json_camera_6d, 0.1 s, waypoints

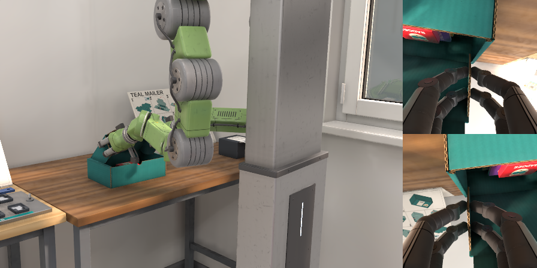R -173 26 1761, -59 31 75, -78 5 -63, 1, tips 18 -10 147, 18 8 146, -18 8 147, -18 -9 147. L -325 53 1623, -63 33 70, -67 23 -71, 0, tips 18 6 147, 18 -8 146, -18 -8 146, -18 6 146. Base. Camera 1324, 2 -98 -21
{"right": {"position": [-0.173, 0.026, 1.761], "rotation": [0.232, 0.950, -0.210, -0.777, 0.051, -0.628], "gripper": 0.001, "thumb": [0.018, -0.010, 0.147], "index": [0.018, 0.008, 0.146], "middle": [-0.018, 0.008, 0.147], "ring": [-0.018, -0.009, 0.147]}, "left": {"position": [-0.325, 0.053, 1.623], "rotation": [0.392, 0.917, -0.072, -0.668, 0.229, -0.708], "gripper": 0.000, "thumb": [0.018, 0.006, 0.147], "index": [0.018, -0.008, 0.146], "middle": [-0.018, -0.008, 0.146], "ring": [-0.018, 0.006, 0.146]}, "base": [0.000, 0.000, 0.000]}

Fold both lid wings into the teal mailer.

{"right": {"position": [-0.170, 0.025, 1.756], "rotation": [0.229, 0.950, -0.213, -0.779, 0.048, -0.625], "gripper": 0.002, "thumb": [0.018, -0.011, 0.147], "index": [0.018, 0.009, 0.146], "middle": [-0.018, 0.009, 0.147], "ring": [-0.018, -0.010, 0.147]}, "left": {"position": [-0.325, 0.053, 1.622], "rotation": [0.397, 0.915, -0.073, -0.668, 0.234, -0.706], "gripper": 0.001, "thumb": [0.018, -0.006, 0.141], "index": [0.018, 0.006, 0.140], "middle": [-0.018, 0.006, 0.139], "ring": [-0.018, -0.005, 0.140]}, "base": [-0.001, 0.000, 0.000]}
